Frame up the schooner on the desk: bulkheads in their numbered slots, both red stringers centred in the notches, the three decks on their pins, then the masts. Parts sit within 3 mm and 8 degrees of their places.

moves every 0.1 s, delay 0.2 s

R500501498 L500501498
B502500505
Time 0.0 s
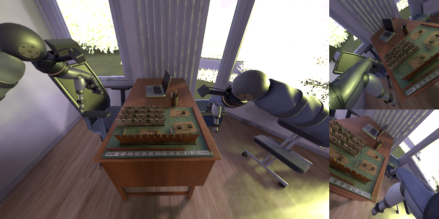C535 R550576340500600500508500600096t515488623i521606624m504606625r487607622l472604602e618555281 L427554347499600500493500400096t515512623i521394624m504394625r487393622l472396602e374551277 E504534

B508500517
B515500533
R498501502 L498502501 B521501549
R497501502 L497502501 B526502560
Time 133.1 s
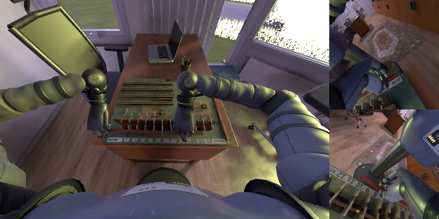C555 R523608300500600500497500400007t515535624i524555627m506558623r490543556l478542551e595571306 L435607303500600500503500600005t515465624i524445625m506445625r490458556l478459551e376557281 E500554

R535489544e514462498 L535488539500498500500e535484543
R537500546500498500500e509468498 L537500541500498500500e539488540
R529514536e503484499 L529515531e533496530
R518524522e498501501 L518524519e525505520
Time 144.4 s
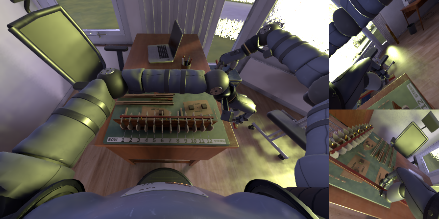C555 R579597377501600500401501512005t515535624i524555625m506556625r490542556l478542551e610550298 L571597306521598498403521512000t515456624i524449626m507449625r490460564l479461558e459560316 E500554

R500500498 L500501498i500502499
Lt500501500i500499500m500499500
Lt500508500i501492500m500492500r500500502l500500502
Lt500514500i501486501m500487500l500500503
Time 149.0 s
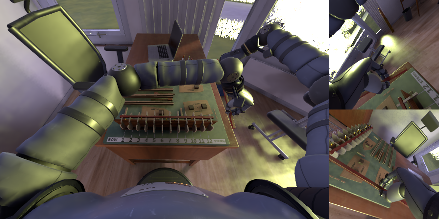C555 R579597377500600500401500512005t515535624i524555625m506556625r490542556l478542551e610550298 L573600317500600503400499509006t515466625i524446626m506445626r490460565l479461559e470555313 E500554

Lr500500497l501499498
R498501497500502500500 L496500498500502499500r500500497l501499498e495501501
R497501496500504500500 L490500498500504499500l501499498
R496501495500505500500 L484501498500506500500i498510496r500500497l500500498
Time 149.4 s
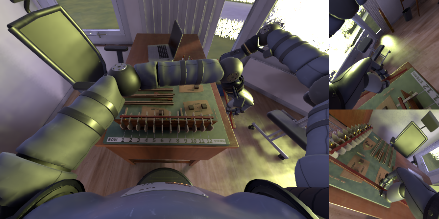C555 R578599377500600500401500514005t515535624i524555625m506556625r490542556l478542551e610551297 L572601317501600503401500511005t515466624i524446626m506445625r490460561l479460555e470556313 E500554

R495501495500507500500 L481501498500507500500
R495501494500508500500 L478500498500508500500t501484495r500499497l500500498
R494501493500509500500 L476500498500509500500
R494500492500509500500 L476500497500510500500e479502504
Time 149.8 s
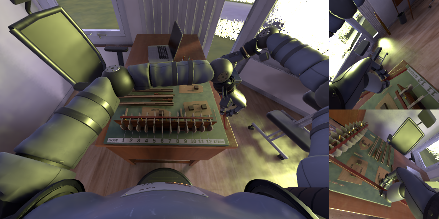C555 R577599375500600500403500522005t515535624i524555625m506556625r490542556l478542551e614551294 L565602317501600503402500520005t515466625i524446626m506445625r491460558l479460553e463558315 E500554

R493500491500509500500 L475501498500510501500r499499499l500499499e480494504
R493500491499510500500 L475500498500509501500e480497503
R493500491499509500500t503515495m499493496r500501500 L476499498500509500500e481503502
R493501490500509501500 L475501498500509500500m500505498r500498499l500499499e481508501
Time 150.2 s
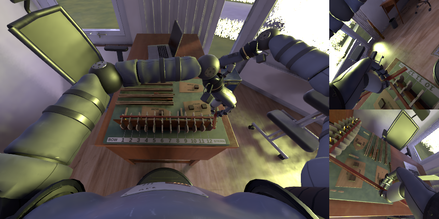C555 R574598373501600499407501536005t515535624i524555625m506556625r490542556l478542551e619550289 L554600316501600503406500534005t515466625i524446626m506445625r490459557l479459552e453555317 E500554

R493501489500509501500 L475501498499510501500e484507501
R492501488500509500500e505499493 L476501498499510501500
R493501488500509500500e504498495 L476500498500509500500
R492500488500509500500e504496494 L475499498500509500500
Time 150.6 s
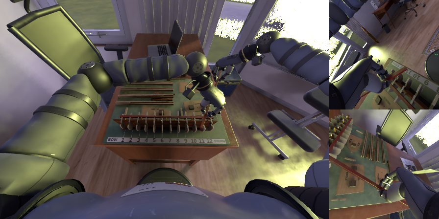C555 R571598369500600499413501549005t515535624i524555625m506555625r490543556l478542551e623548284 L544600316501600502412500547005t516466625i524446626m507445625r490457556l478458551e445556317 E500554

R491502486499510500500 L475501497500510501500
R491500486500510501500 L476501498500510501500
R491500486500509501500 L476501498500509500500
R491501485500509500500 L476500498500509500500
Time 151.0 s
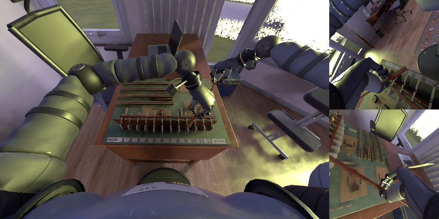C555 R568598364500600499421500561005t515535624i524555625m506555625r490543556l478542551e626547279 L533600315501600502419500559005t516466625i524446626m507445625r490457556l478458551e438558317 E500554

R489501485500509500500 L476500498500510501500
R489501484499509500500 L476500498500510501500
R489501484499509500500 L476501498499509500500
R489501483500509500500 L476501498499509500500
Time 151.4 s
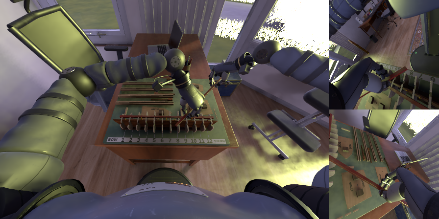C555 R564599358499600499429501571005t515535624i524555625m506555625r490543556l478542551e628546276 L523600314501600502428500569005t516466625i524446626m507445625r490457556l478458551e431560316 E500554

R488501483500510501500 L476501498500510501500
R487501482500510501500 L476500498500510501500e487499497
R487501482500509500500 L476500498500509500500
R486501482499509500500 L476500498500509500500
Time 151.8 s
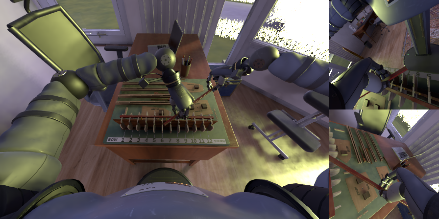C555 R559599351499600499440500580005t515535624i524555625m506555625r490543556l478542551e630546273 L512600314501600501438500579005t516466625i524446626m507445625r490457556l478458551e424561314 E500554

R485501481499509500500 L476501498500510501500
R485501481500509501500e497497505 L476500498500510501500i497511496
R485501481500510501500e497497506 L477500498500509500500
R485501480500510500500e496497508 L477500498500509500500
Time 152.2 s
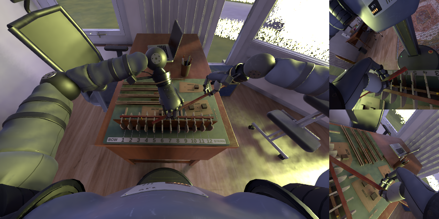C555 R552599342498600499453500588005t515535624i524555625m506555625r490543556l478542551e630545272 L500601313501600500451500587005t516466625i524446626m507445625r490457556l478458551e418562312 E500554

R483501480499509500500e493498512 L476501498500510501500
R482501480499509500500e491498515 L476501498500510501500
R482501479500509500500e492498515 L476501498500509501500
R482501479500509501500e489498517 L476500498500509500500
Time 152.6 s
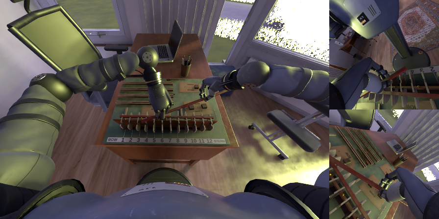C555 R546599335498600499465501594005t515535624i524555625m506555625r490543556l478542551e628544275 L491600313500600500463500593005t516466625i524446626m507445625r490457556l478458551e412561310 E500554

R481501479499509501500e486497520 L476500497500510500500
R480502479499510500500t501515495i498492497m500494497 L476501498500510501500
R479502479500510500500 L476501498500509501500
R478501479500509500500 L477500498500509501500e490496495
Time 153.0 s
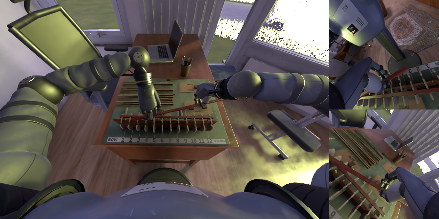C555 R537599326497600499480500598005t515535624i524555625m506555625r490543556l478542551e624542282 L479600312500600500478500597005t515466625i524446626m507445625r490457556l478458551e406561307 E500554

R478501479499509500500 L476501498500510501500
R477503478499509500500 L476502498500510500500e489495494
R477507478500509500500 L477506498500509500500e489492494
R479516481500508500500 L480515498500508501500e492498495
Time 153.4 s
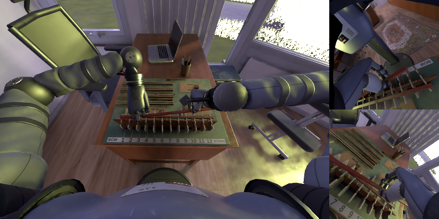C555 R529600318496600499492501600005t514535624i523555625m506555625r490543556l478542551e613541294 L469601312500600500490500599005t516466625i524446626m507445625r490457556l478458551e400560304 E500554

R483526485499506500500 L484525498500507501500e495506496
R490528491499504500500 L491526499
R496522496 L498522499501502500500
R499515498 L501515499
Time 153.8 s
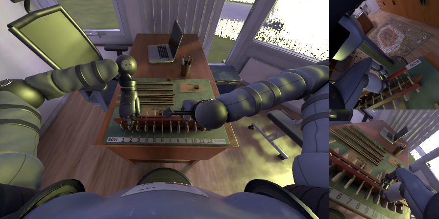C555 R522609312496600499501501600005t514535624i523555625m506555625r490543556l478542551e601546304 L462609311499600500499500600005t515466625i524446626m507445625r490457556l478458551e397560301 E500554

R500509498 L502509498
R500505499 L501504499t501485495i497512495m499504498
L501502499
hold
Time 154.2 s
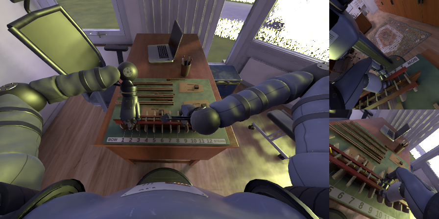C555 R522613312496600499502501600005t514535624i523555625m506555625r490543556l478542551e600549305 L462613311499600500500500600005t516466625i524447626m506445625r490457556l478458551e396562301 E500554

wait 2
R501501499 L503502499
R502502499 L504503500
R501503499 L503503500
R500504499 L502503499
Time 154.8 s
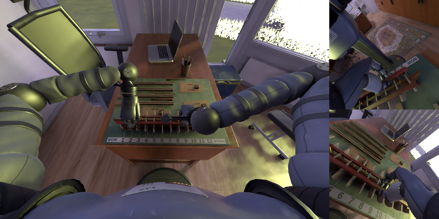C555 R522613312496600499502501600005t514535624i523555625m506555625r490543556l478542551e601550305 L462614311499600500500500600005t516466625i524447626m506445625r490457556l478458551e397563301 E500554

R500504499 L501504499
R500504498 L501504499
R500504498 L502504499
R500504499 L502504499
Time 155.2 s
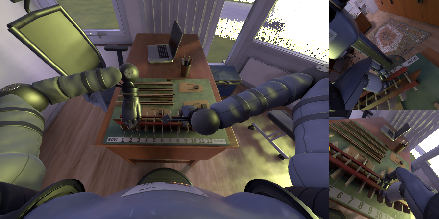C555 R522615312496600499502501600005t514535624i523555625m506555625r490543556l478542551e601551305 L463615312499600500500500600005t516466625i524447626m506445625r490457556l478458551e397563301 E500554

hold
R499501499
hold
Lt500485496
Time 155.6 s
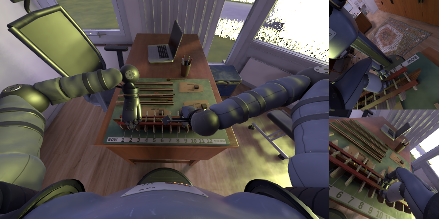C555 R522616312496600499502501600005t514535624i523555625m506555625r490543556l478542551e601551305 L463616312499600500500500600005t516466625i524447626m506445625r490457556l478458551e397564302 E500554

Rt503515495m500494498
hold
hold
R499501499t502512496i499494498m500496498 L501502499t500489496i498509496m500502499
R499502499t501504499i500498499m500499499 Lt500496499i499503499m500501500
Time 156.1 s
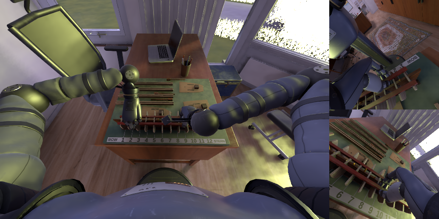C555 R522616312496600499502501600005t514535624i523555625m507556625r490543556l478542551e601551305 L463616312499600500500500600005t516466625i524447626m506445625r490457556l478458551e397564302 E500554

Rt500499500i500501500m500501500 Lt500501500i500499500m500499500
Rt500498500i500502500m500503500 Lt500502500i500498500m500498500
Rt500497500i500504500m500504500 Lt500504500i500497500m500497500
R500499500i500504500m500505501 L500500500t499505500i500496500m500496500
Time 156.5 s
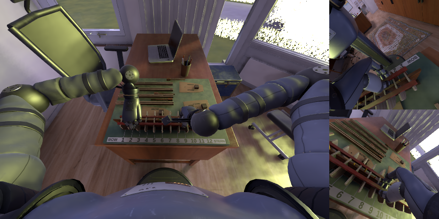C555 R522616312496600499502501600008t514533625i524556625m507556625r490543556l478542551e601552305 L463616311499600500500500600007t516467625i524445626m506444626r490457556l478458551e397564302 E500554

R500491500t500498500e502490499 L500491500t499506500i499493500m500495500r500502504l500502503e503500502
R501481500500499500500t500498499i500506500m500507501r500500501l500500501 L500479500500499500500i500495499r500501504l500501503e500489502
R503474504500493500500t501490500i500512500m500513500r500498503l500499503 L497464499500495500500t499501500r500502507l501502506
R506472509500486500500t501489500i500513500m500513500r500497504l501497504 L493454499500491500500t499500500i500497500m500497500r500500504l500501504
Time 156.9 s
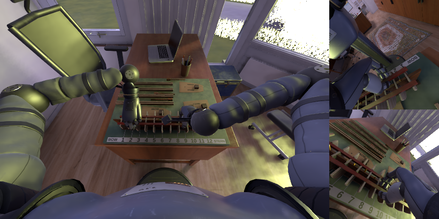C555 R522612312496600499501501600016t514530624i524561625m506561625r490543556l478542551e601548304 L463612311500600500499500600018t515472625i524438626m506439626r490458559l478459553e397562301 E500554

R509482514500479499500r500497504l501498505 L487464499500483500500t500499500r500500503l500500503
R510494519499474499500r500499506l500499503 L481481500500475500500r500500502l500500502
R510500521499472499500l500500502 L477491501499471500500r500500502
R510501521500471500500l500500502e523499475 L477492501499471500500e472495474
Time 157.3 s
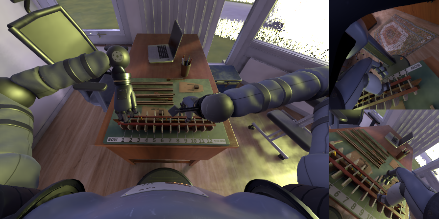C555 R525604319498600497472502596039t515520624i524574625m507574625r490540562l478539556e614543294 L457597312499600501475499597020t515471625i524436626m506436626r490459563l478460558e388556296 E500554

R511501520500471499500r500500502 L478492501500471500500r500501501l501500501e475495472
R512500520500471499500l501500502 L478492500500471500500r500501501e477496471
R511500520500471499500l501500502e503499495 L478493501500471500500r500501501l500501501e479496470
R511501521500471499500 L478492501500472500500
